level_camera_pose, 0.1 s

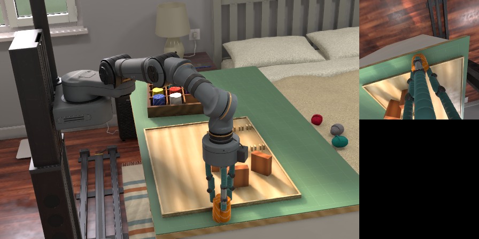R 78 798 1111, 0 100 1, -81 1 -58, 39. Base. Camera 861, -2 44 90, 100 5 0
R519700528500600501419501442039 B500500500

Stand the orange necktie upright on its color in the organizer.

R519695528500600501419501442039
